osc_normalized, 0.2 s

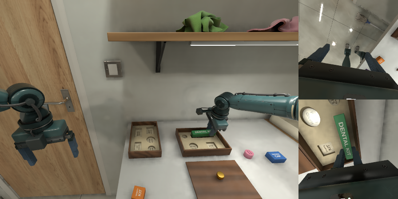R 538 -451 59, 23 -8 -97, 95 -19 24, 23. L 456 202 162, -1 0 -100, 0 -100 0, 110. Base. Camera 117 -22 509, 86 -21 -46, -24 -97 0

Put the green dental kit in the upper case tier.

[-0.012, 0.016, -0.019, 0.000, 0.000, 0.000, 0.63, 0.000, 0.000, 0.000, 0.000, 0.000, 0.000, -1.00, 0.000, 0.000, 0.000]
